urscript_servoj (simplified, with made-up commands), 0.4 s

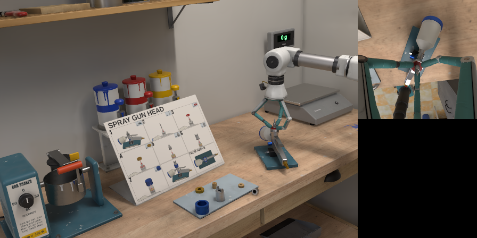R joints 99 53 -89 64 -91 95 -33, 647 -400 990, 4 -1 -100, -72 -69 -2, 22, tips 0 -16 167, 15 9 168, -15 9 167. Torso joints 327. Base. Camera -165 798 1569, 71 -62 -33, -68 -73 -8
servoj([1.7340, 0.9244, -1.5555, 1.1114, -1.5820, 1.6543, -0.5746])
rq_move(224)
set_thumb([0.000, -0.016, 0.167])
set_index([0.015, 0.009, 0.168])
set_middle([-0.015, 0.009, 0.167])
set_torso([0.327])
set_base([0.000, 0.000, 0.0000])

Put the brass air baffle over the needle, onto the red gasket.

servoj([1.7749, 0.8935, -1.5488, 1.0519, -1.5712, 1.7281, -0.5911])
rq_move(200)
set_thumb([0.000, -0.026, 0.167])
set_index([0.024, 0.014, 0.168])
set_middle([-0.024, 0.014, 0.167])
